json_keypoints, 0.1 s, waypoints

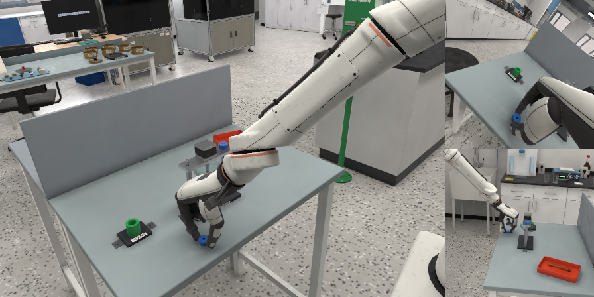R 578 205 22, 0 0 -100, 100 4 0, 10, tips 21 42 176, 22 84 178, 9 62 93, -14 58 83, -30 58 75. Base. Camera 136 623 574, 58 -67 -47, -77 -63 -5
{"arm": {"points": [578.7, 204.2, 142.3, 563.5, 204.0, 22.4, 593.4, 205.2, 22.3], "thumb": [21.2, 41.9, 176.3], "index": [22.5, 84.3, 178.2], "middle": [9.3, 61.8, 93.5], "ring": [-14.1, 57.8, 82.9], "little": [-30.4, 58.3, 74.8]}, "base": [0.0, 0.0, 0.000]}

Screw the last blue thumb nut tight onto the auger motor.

{"arm": {"points": [579.9, 201.9, 170.7, 569.6, 201.9, 50.8, 589.6, 202.7, 50.7], "thumb": [22.4, 49.3, 174.5], "index": [23.3, 77.6, 176.1], "middle": [9.2, 62.8, 90.7], "ring": [-14.1, 59.8, 80.9], "little": [-30.1, 59.0, 72.9]}, "base": [0.0, -0.2, -0.001]}
